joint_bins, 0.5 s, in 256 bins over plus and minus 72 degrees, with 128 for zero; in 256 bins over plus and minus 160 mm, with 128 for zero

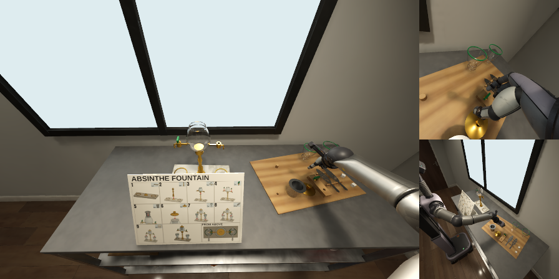R joints 116 70 43 73 75 45 -94, 557 -504 154, 25 20 -95, 42 -90 -8, 27, tips 13 12 105, 13 67 106, 5 37 62, -8 34 55. Torso joints 827. Base. Head 0 41. Camera 135 -3 688, 76 0 -66, 0 -100 0

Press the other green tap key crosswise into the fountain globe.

107 115 125 102 133 121 141 87 128 128 128 128 128 128 128 128 128 128 128 128 128 128 128 128 128 128
